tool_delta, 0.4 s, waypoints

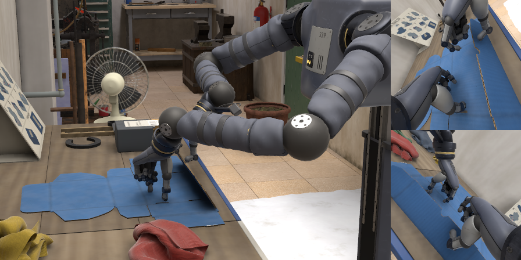R -52 496 1627, -22 96 -14, -82 -26 -51, 31, tips 16 15 107, 16 79 108, 6 44 74, -10 40 66, -22 39 60. L -95 535 1512, -1 100 0, 56 0 -83, 34, tips 16 -13 124, 15 -81 125, 6 -43 72, -9 -41 64, -21 -40 58. Base. Camera 1372, 0 24 97, 100 0 0

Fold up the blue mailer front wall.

R491514535508500501498t499502499i500500501m500500500r500500500l500500500 L501504519498501500514t500508500i500491500m500500500r500500500l500500500 B500500500
